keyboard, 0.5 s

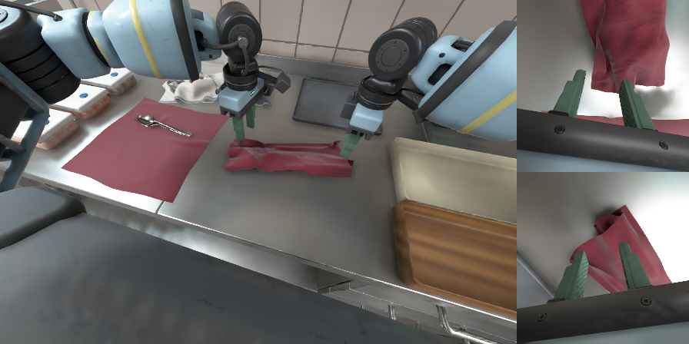R 217 333 318, -1 100 -1, -46 -1 -89, 39. L -33 328 370, 1 100 -2, -47 -1 -88, 42. Base. Head 17 54. Camera 393, 0 81 58, 100 0 0

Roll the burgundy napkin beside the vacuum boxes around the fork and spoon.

R> d14 r1 w15 k1 e18 L> d16 f1 w22 k1 e18 l1 x3
